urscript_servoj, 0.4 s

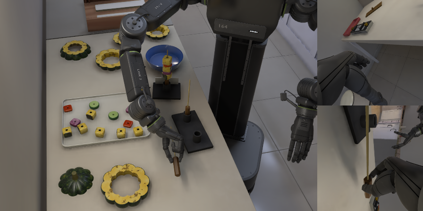R joints 82 31 -109 63 -25 37 37, 651 -95 861, 65 29 -70, -46 89 -5, 4, tips 14 29 105, 12 55 105, 5 37 55, -9 34 50, -18 33 45. L joints 51 66 -64 119 42 -66 57, 502 260 886, 0 0 -100, -100 0 0, 81, tips 13 10 103, 18 -89 104, 3 -90 105, -11 -90 102, -24 -88 86. Torso joints 704. Base. Camera 1397 91 1850, -68 -22 -70, -31 95 0
servoj([1.4316, 0.5425, -1.9037, 1.0955, -0.4345, 0.6434, 0.6402]) # right
rq_move(242) # right
set_thumb([0.014, 0.029, 0.105]) # right
set_index([0.012, 0.055, 0.105]) # right
set_middle([0.005, 0.037, 0.055]) # right
set_ring([-0.009, 0.034, 0.050]) # right
set_little([-0.018, 0.033, 0.045]) # right
servoj([0.8982, 1.1447, -1.1207, 2.0822, 0.7264, -1.1580, 1.0003]) # left
rq_move(0) # left
set_thumb([0.013, 0.010, 0.103]) # left
set_index([0.018, -0.089, 0.104]) # left
set_middle([0.003, -0.090, 0.105]) # left
set_ring([-0.011, -0.090, 0.102]) # left
set_little([-0.024, -0.088, 0.086]) # left
set_torso([0.704])
set_base([0.000, 0.000, 0.0000])

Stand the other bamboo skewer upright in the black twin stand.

servoj([1.3846, 0.5730, -1.8345, 1.1767, -0.3329, 0.4050, 0.7641]) # right
rq_move(255) # right
set_thumb([0.014, 0.038, 0.101]) # right
set_index([0.013, 0.047, 0.104]) # right
set_middle([0.005, 0.037, 0.056]) # right
set_ring([-0.009, 0.035, 0.050]) # right
set_little([-0.018, 0.034, 0.045]) # right
